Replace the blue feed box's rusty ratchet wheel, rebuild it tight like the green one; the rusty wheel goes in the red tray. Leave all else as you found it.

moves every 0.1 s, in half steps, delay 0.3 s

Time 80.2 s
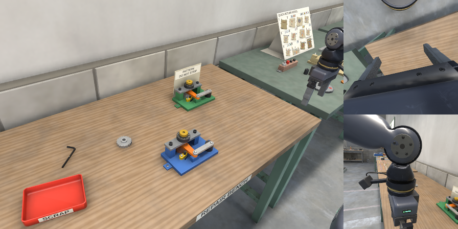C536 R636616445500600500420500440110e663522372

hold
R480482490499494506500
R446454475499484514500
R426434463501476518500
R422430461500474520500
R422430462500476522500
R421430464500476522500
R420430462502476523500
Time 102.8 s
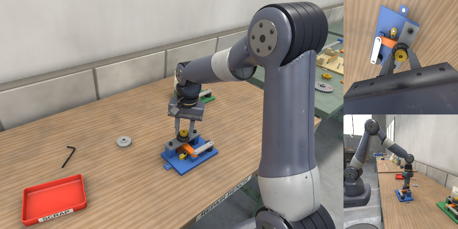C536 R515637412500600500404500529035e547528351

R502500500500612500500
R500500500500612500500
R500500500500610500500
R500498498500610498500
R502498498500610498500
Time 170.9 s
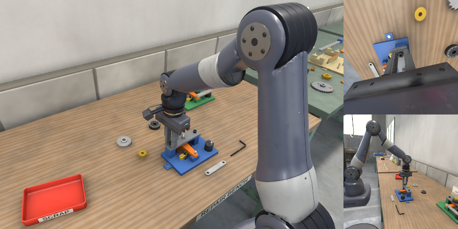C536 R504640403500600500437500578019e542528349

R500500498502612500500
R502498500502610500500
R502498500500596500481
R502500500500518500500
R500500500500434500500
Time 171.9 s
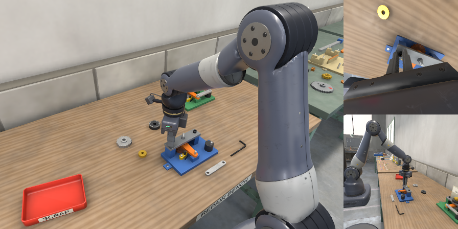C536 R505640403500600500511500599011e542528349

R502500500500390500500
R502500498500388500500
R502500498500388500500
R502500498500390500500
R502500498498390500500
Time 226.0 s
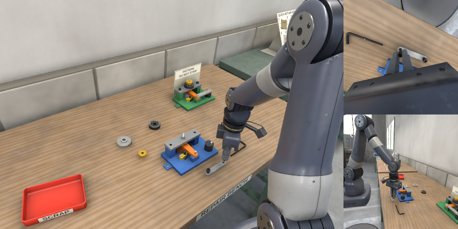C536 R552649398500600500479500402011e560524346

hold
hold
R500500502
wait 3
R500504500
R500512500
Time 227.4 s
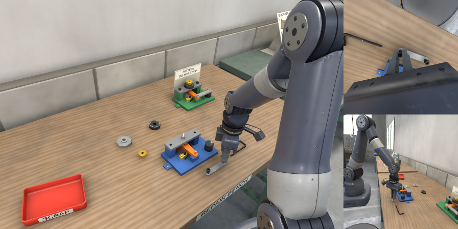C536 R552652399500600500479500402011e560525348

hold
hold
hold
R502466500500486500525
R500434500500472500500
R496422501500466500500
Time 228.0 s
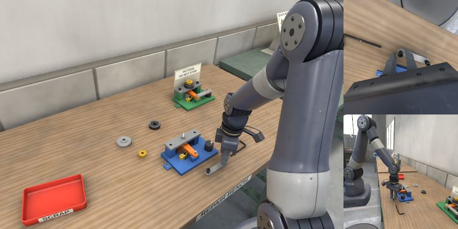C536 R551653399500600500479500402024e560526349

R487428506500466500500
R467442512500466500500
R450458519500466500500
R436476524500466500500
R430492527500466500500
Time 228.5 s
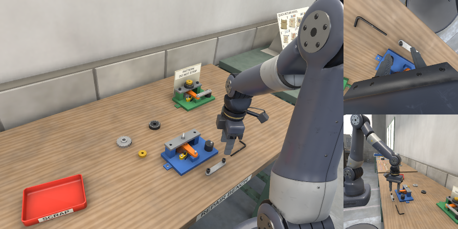C536 R549636400500600500505500400049e561522338

R427498529500468500500
R429500529500468500500
R432500528500466502500
R432502528500466502500
R443506524500466502500
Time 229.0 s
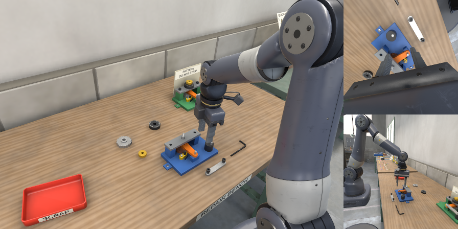C536 R531632406501600500536500407049e556523341

R458514516500470500500
R478534508502482500500
R494552501
R502544500
R502526500500500502500
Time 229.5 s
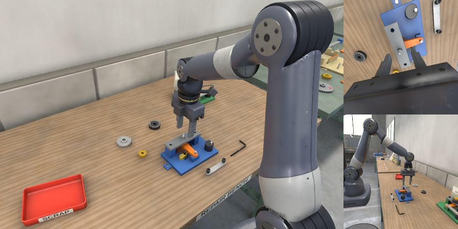C536 R515635412501600500562499422049e548527349

R502512500
R502508498500500500500
hold
hold
R500498498500500500460
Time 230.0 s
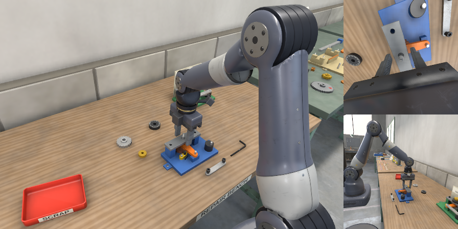C536 R515643412500600500563500422049e545530354

R500498498500500500460
R500498500500500500460
R502500500500500500464
hold
hold
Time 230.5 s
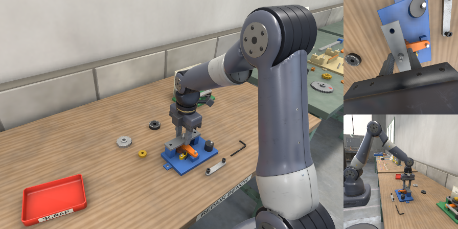C536 R515644412500600500563500422036e545530354

R502466498
R500432502
R487416516
R473426534
R459458555
R451494566
R457538555
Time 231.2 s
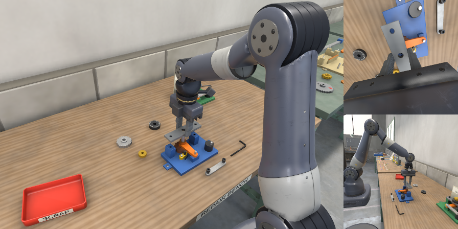C536 R514633413500600500563500422036e547527350

R471568535
R489584516
R497588504
R502578498
R502562498
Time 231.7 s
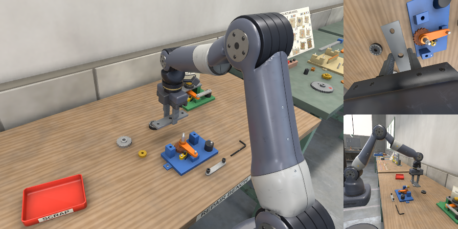C536 R504633426501600499563499422036e539536362

R502540498
R502526498
R502514498
R502508498
hold
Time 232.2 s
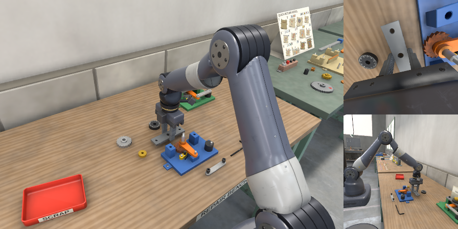C536 R502655427500600500563500422036e535543369

hold
R502502498500500500513
hold
hold
hold
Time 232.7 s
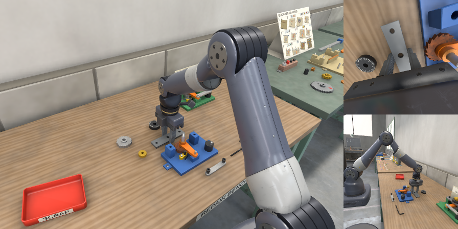C536 R502657427500600500563500422036e535544370

R500482500500508500489
R500448500500524500500
R500422498500534500500
R503414494500538500500
R511420488500538500500
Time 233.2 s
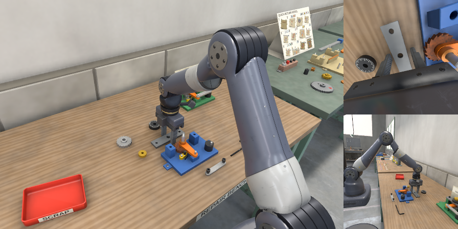C536 R503656427500600500561500421045e535544370

R521430474500536500500
R535450456500536500500
R546474444500536500500
R546494444500536500500
R538506450500536500500
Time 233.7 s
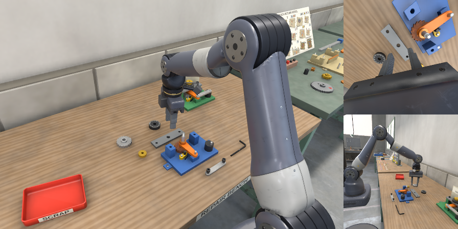C536 R505636425500600500531500405037e541534360

R524518468500528500500
R513534486
R505544497498504500500
R500548500
R500540500
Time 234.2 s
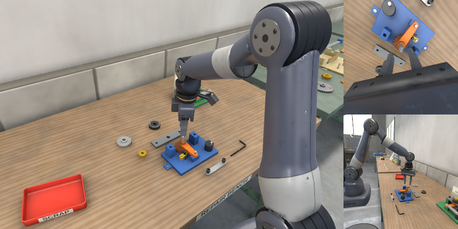C536 R515634412500600501499501400037e547527349

R500528500
R502516500
R502508498
R502504498
hold
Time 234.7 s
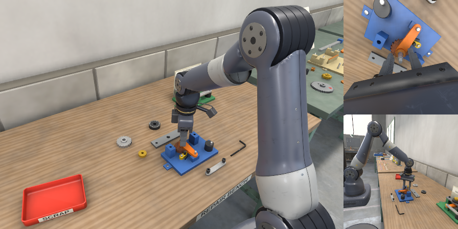C536 R515645412500600500497500400037e545530355

hold
R500500500500500500463
hold
hold
hold
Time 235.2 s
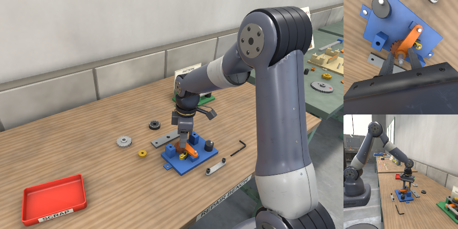C536 R515647412500600500498500400037e544531356

R502498498
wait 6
R502498498
hold
hold
R502486498
R502470498
R502448498
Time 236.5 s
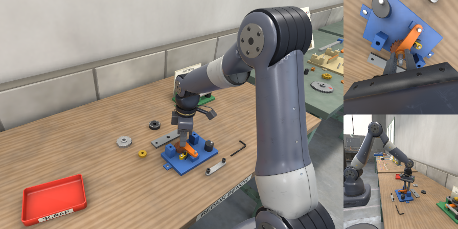C536 R515647412500600500498500400022e544531356

R504430501
R510420520
R516422544
R523448570
R532478590
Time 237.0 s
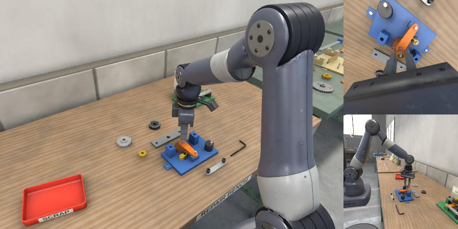C536 R515639412500600500498500400022e547528351

R534500598
R534512598
R527540581
R520570557
R511592527
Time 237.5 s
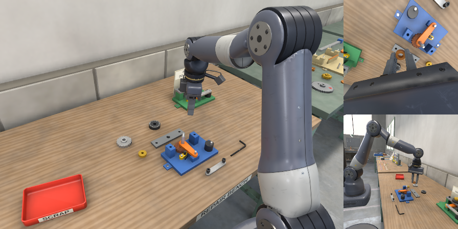C536 R522625432500600499498499400022e549532359

R503598507
R500588498
R500568498
R500546498
R500528498
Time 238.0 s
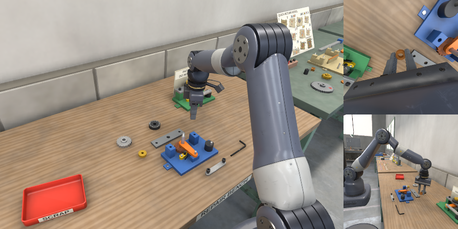C536 R526645445500600499498499400022e548543375

R500516498
R500510498
hold
hold
R500500498500500500513
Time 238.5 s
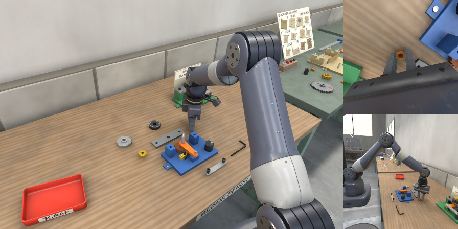C536 R526657445500600500498500400022e546548379

hold
hold
hold
R502494498500504500506
R502460498500516500500
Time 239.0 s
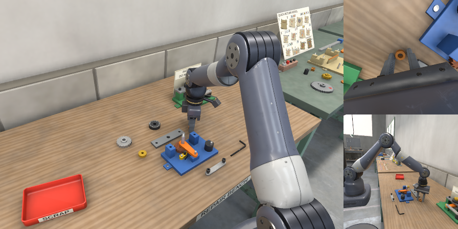C536 R526658445500600500498500400032e546548379

R500424498500530500500
R499406496502538500500
R498410487500538500500
R491424464500538500500
R482446437500538500500
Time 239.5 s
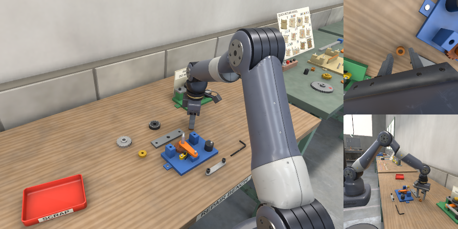C536 R526649445500600500486500401041e547545376

R477470420500538500500
R474490413500538500500
R474500412500536500500
R474502412498538500500
R479506427498538502500
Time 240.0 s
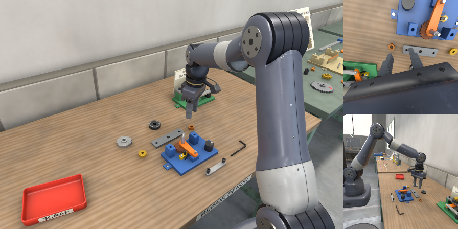C536 R522632433500600500451501413041e548533362

R484512446500534502500
R492530470500522500500
R498550489
R502558500
R502554500
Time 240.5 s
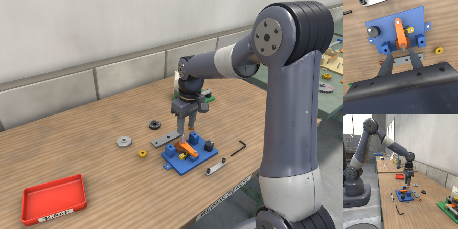C536 R516634412500600500424500434041e548527349

R502540498
R502524500
R500512500
R500508498
hold
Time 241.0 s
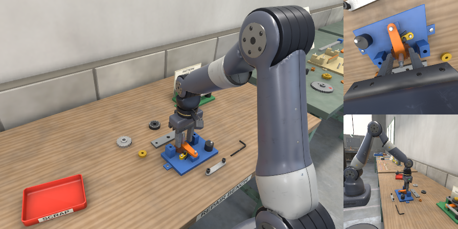C536 R516647411501600500422500437041e545531355

hold
R502498500500500500460
hold
hold
hold
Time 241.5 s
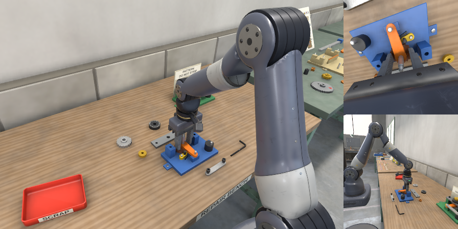C536 R516649411500600500422500437041e544531356

hold
hold
R500486498
R500472498
R502458498
R502452498
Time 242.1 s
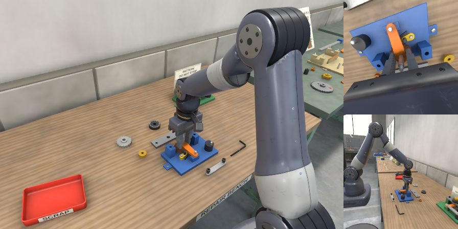C536 R516649411500600500422500437027e544531356

R500448498
R497446495
R479444482
R458444465
R438464451
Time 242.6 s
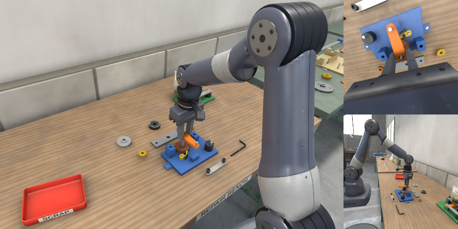C536 R516637411500600500422500437027e547528351

R428486441
R424498439
R426508441
R436532449
R451560460
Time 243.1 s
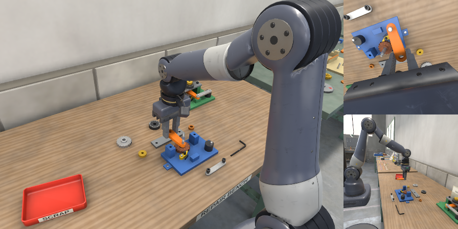C536 R501628399501600500422501437027e546525342

R472582478
R491590492
R500580498
R504562501
R502544500
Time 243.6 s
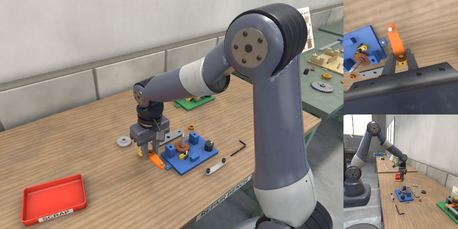C536 R488643388501600500422501437027e536528343

R502528500
R502516498
R502508498
hold
R502502500
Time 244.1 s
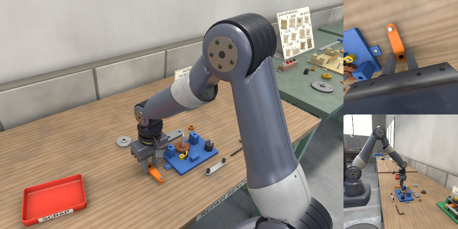C536 R488657388500600500422500437027e529533350

hold
hold
R502502498500500500513
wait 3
R500494500500502500497
R500460500500504500500
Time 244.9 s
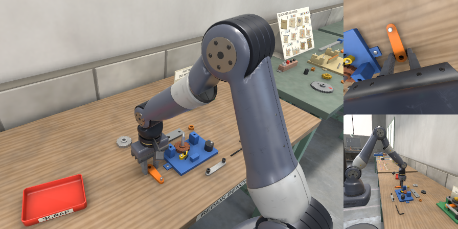C536 R488657388500600500422500437038e528534350

R502424500500506500500
R506406501500508500500
R513410509500510500500
R532428524500510500500
R551446540500510500500
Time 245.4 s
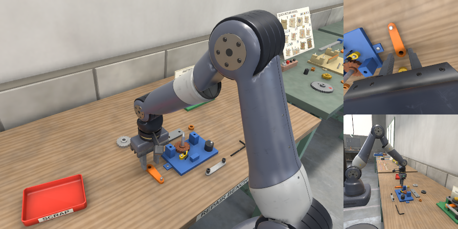C536 R488649388500600500420500439037e532531346

R565470553500510500500
R572492559500508500500
R574500559500508500500
R571502556500510500500
R560506548500510500500
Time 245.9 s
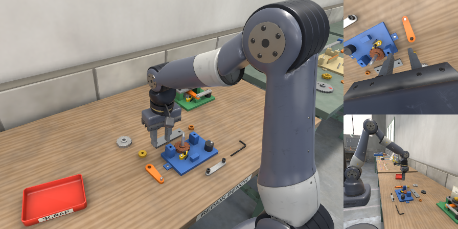C536 R498632397500600500415500447037e543526342

R546514537500508498500
R523534519
R507554505
R502564500
R500562498
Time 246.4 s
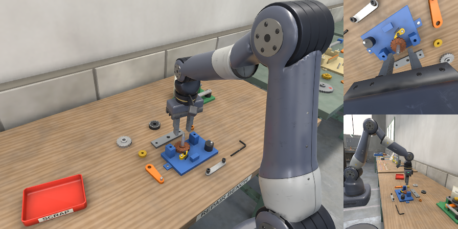C536 R515634411500600499411500454037e548527349

R500544498
R500526498
R502512500
R502506500
hold
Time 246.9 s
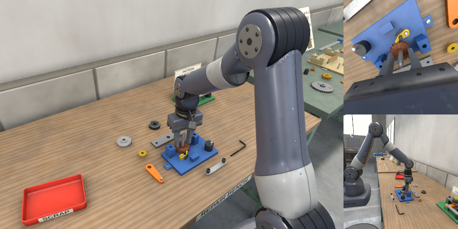C536 R515649412501600500411500455037e544532357

hold
R500500498500502500463
hold
hold
hold
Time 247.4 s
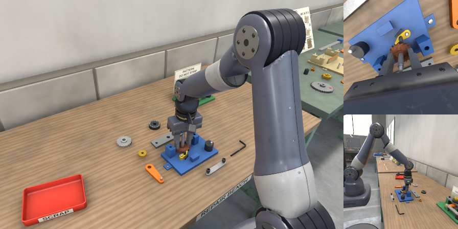C536 R516651412501600500411500455037e543532358

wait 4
R500494500
R500488500
R500482500
R500478500
R502478500
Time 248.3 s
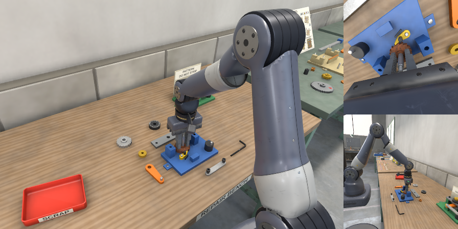C536 R516651412501600500410501455023e543532358

R502476500
R500462500
R500454500
R500454498
R500454500
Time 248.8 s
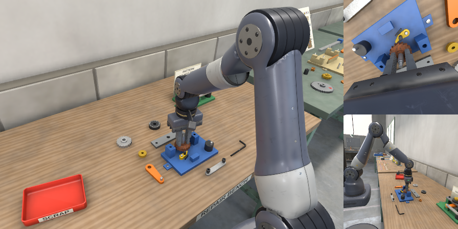C536 R516648412501600499411500455023e544531356

R500454500
R502454498
R502456498
R500458500
R500472500
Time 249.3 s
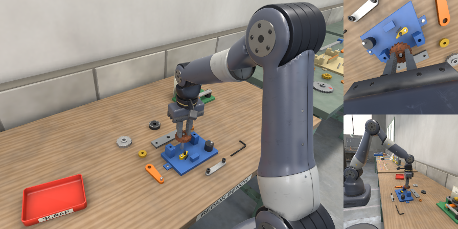C536 R515637412501600499411501455023e547528351

R502490498
hold
hold
R468482477
R433466458
R414480449
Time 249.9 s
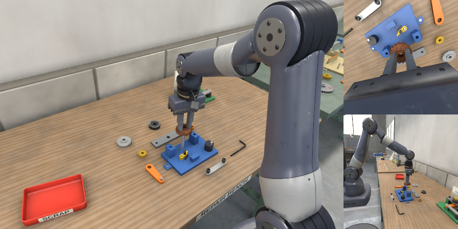C536 R515630412501600500411500455023e548526348

R411498446
R407500445500500502500
R407498445
R407498443
R409498444
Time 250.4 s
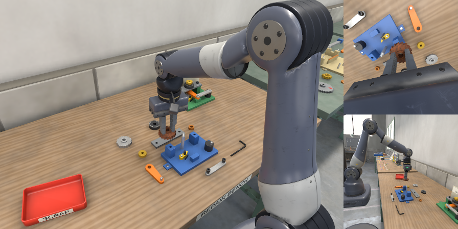C536 R498627401501600500410501455023e543526343

R409498444
R409498446
R407496445
R407498445
R407498445
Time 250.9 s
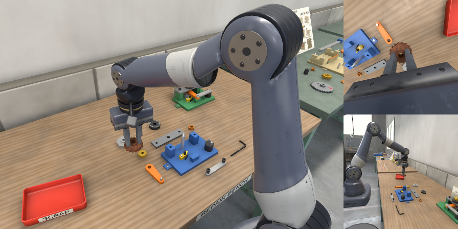C536 R473627385501600500410501455023e533528340

R409498446
R407496443
R409502446
R418524452
R434550461
